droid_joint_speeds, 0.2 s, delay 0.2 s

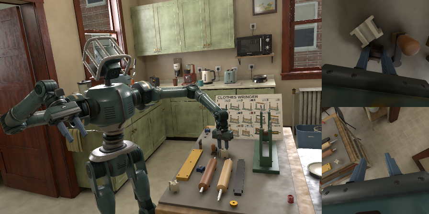R joints 107 72 -77 95 -88 79 10, 531 -386 388, 62 17 -76, 26 -97 0, 45. L joints 86 67 -107 83 -89 68 -60, 463 451 30, 0 0 -100, -97 -24 -1, 29. Torso joints 490. Base. Camera 1371 -654 655, -78 59 -23, 62 78 -10

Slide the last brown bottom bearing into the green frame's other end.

[-0.03, 0.03, -0.02, 0.04, -0.01, -0.05, 0.01, 0.59, 0.22, 0.09, 0.03, 0.12, 0.02, 0.24, -0.02, 0.76, 0.019, 0.000, 0.000, 0.00]
